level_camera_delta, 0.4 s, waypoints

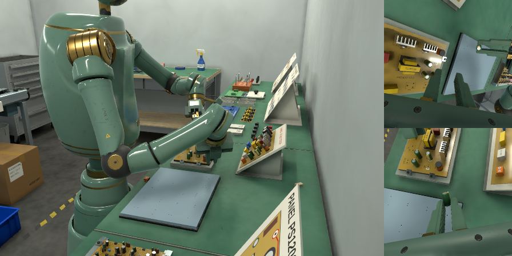R 63 429 938, -2 82 56, 99 -4 11, 12. L 19 396 1072, 2 81 -59, -16 -58 -80, 25. Base. Camera 1306, 0 32 95, 100 0 0

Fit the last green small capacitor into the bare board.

R459488567520506507497 L500493475482466527500
